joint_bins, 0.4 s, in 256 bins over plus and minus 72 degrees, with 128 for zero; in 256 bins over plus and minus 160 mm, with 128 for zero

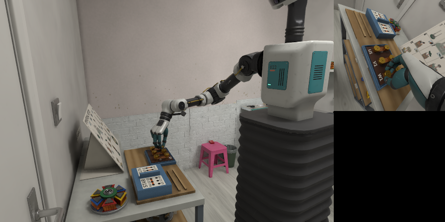R joints -11 56 109 64 -53 -16, 403 -400 60, 0 0 -100, 88 47 0, 16, tips 14 31 123, 24 62 125, 6 62 124, -10 41 57, -22 41 51. Torso joints 442. Base. Camera 832 555 493, -43 -88 -23, -90 44 -3

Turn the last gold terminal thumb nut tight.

128 104 137 66 109 197 5 128 128 128 128 128 128 128 128 128 128 130 127 128 128 128 128 128 128 128
